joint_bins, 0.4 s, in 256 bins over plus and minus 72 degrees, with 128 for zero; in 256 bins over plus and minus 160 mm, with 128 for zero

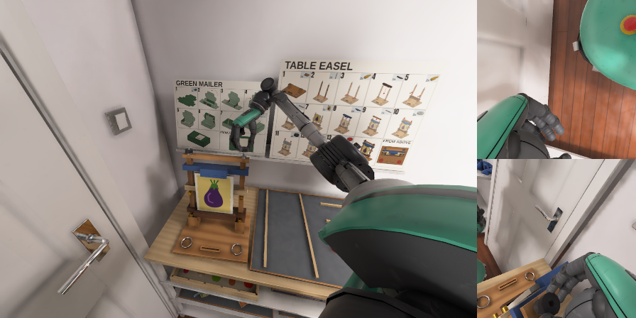R joints 70 52 -35 59 103 -111 -61, 487 -373 1180, -17 12 -98, 24 97 7, 21, tips 15 26 124, 24 63 125, 6 61 125, -10 43 56, -22 42 51. L joints -12 9 5 33 -2 -25 -4, 4 360 482, -68 16 -72, -73 -9 67, 25, tips 15 -27 124, 21 -67 126, 4 -66 125, -12 -68 122, -27 -70 109. Torso joints 370. Base. Head -36 31. Camera 83 -53 1450, 68 -50 -53, -59 -81 1

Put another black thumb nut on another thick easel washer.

126 127 128 127 128 128 128 14 128 128 128 128 128 128 128 128 128 128 128 128 128 128 128 128 128 128 128 128 128 128 67 128 128 128 128 128 128 128 128 128 128 128 128 128 128 128 128 128 128 128 128 128
